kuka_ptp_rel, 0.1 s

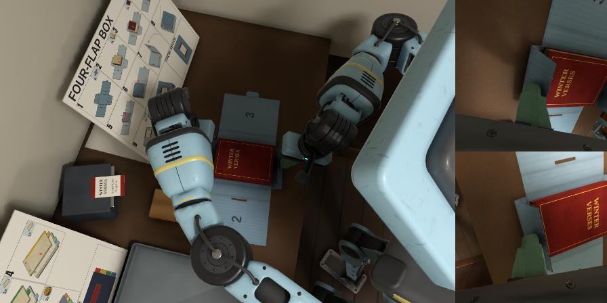R joints 102 27 -83 125 61 -92 -22, 416 -41 60, 26 13 -96, 85 44 29, 0. L joints 110 5 -81 46 95 -96 -23, 599 49 60, -27 -14 -95, -86 -42 30, 0. Torso joints 381. Base. Camera 361 326 943, 20 -32 -93, -82 -58 3

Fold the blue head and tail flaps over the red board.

R: PTP_REL {A1 -0.47, A2 0.55, A3 0.84, A4 -1.38, A5 0.50, A6 2.26, A7 -2.00}
R: GRIP(0.5)
L: PTP_REL {A1 -0.28, A2 2.64, A3 -0.37, A4 5.15, A5 1.58, A6 2.44, A7 2.64}
